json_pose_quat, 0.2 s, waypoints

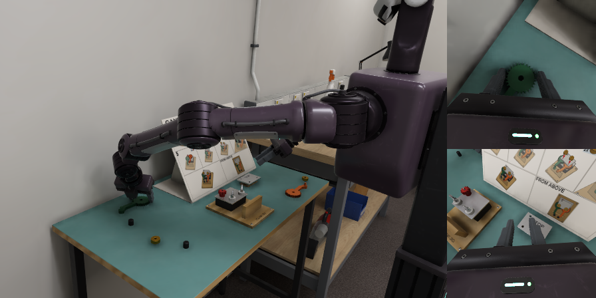R 509 -68 113, 50 57 -65, 76 -65 1, 28. L 673 341 19, 35 -45 -82, -79 -61 0, 60. Base. Camera -265 914 604, 66 -67 -35, -69 -72 6
{"right": {"position": [0.509, -0.068, 0.113], "rotation": [0.170, -0.826, -0.379, -0.380], "gripper": 0.028}, "left": {"position": [0.673, 0.341, 0.019], "rotation": [0.133, 0.856, -0.421, 0.269], "gripper": 0.060}, "base": [0.000, 0.000, 0.000]}

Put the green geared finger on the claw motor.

{"right": {"position": [0.509, -0.068, 0.112], "rotation": [0.173, -0.826, -0.377, -0.382]}, "left": {"position": [0.673, 0.341, 0.030], "rotation": [0.133, 0.856, -0.419, 0.271], "gripper": 0.046}}
